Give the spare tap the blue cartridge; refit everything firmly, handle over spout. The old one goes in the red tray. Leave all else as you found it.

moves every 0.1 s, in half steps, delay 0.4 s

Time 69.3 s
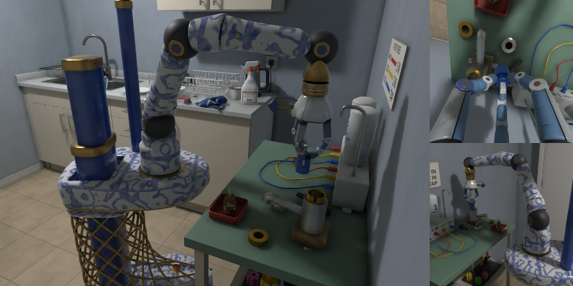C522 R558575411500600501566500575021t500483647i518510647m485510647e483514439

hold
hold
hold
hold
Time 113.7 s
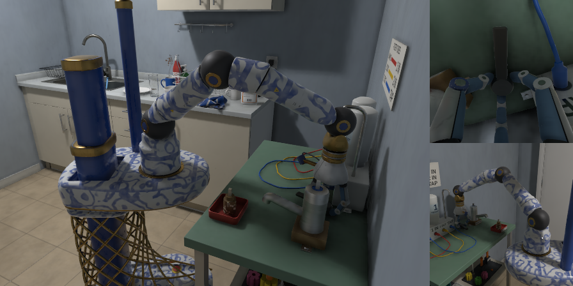C522 R578620421500600500598500521032t500478646i522512645m479513646e503528438

R497438497500490500500
R497418497500486500500t500533479i460478468m540475466
R492406491500484500500t500537475i457476462m543473460
R488404484500482500500t500540471i454474455m546471453
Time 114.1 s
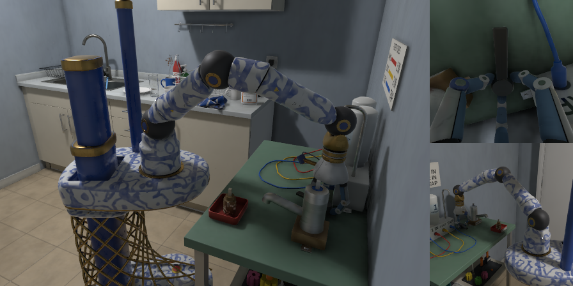C522 R578618421500600500597500522032t500478645i522512645m479513646e502528438

R483406472500482500500t500541469i453473452m547471449
R476412462500482500500
R465424448500484500500m548471449
R457436438500484500500
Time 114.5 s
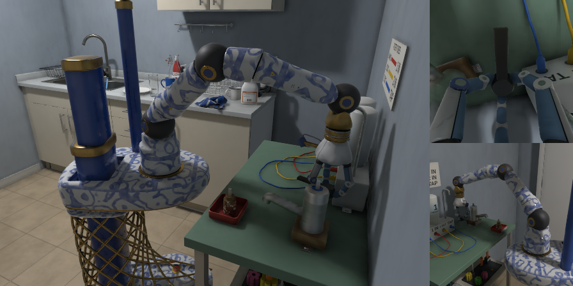C522 R577601419500600500595500532031t500478645i521512645m479513646e498522440

R453450430499482502500
R452462428499482502500
R462488443499484502500e481508474
R475512464500484500500
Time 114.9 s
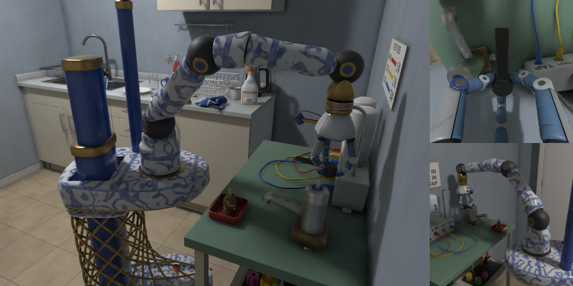C522 R570583410501600500590499544031t500479645i521513645m479513646e493519439

R490516485
R497506497
R500500500499500502500
hold
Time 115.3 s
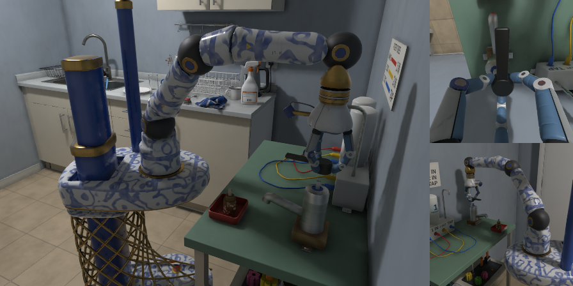C522 R561577397500600500583500555031t500479645i521513645m479513646e488520434

hold
R499506502500498500500
R498514501
R498518499
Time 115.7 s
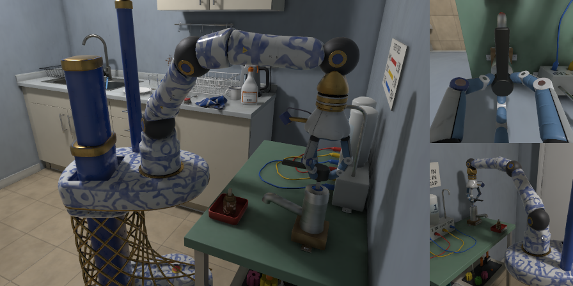C522 R560579396500600500582500558031t500479645i521513645m479513646e488520434

R500518500
hold
R500504500
hold
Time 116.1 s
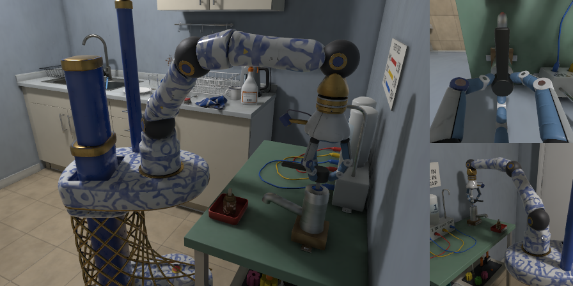C522 R560581396500600500581500558031t500479645i521513645m479513646e488520433

hold
R499508502
R499516502
R500518500
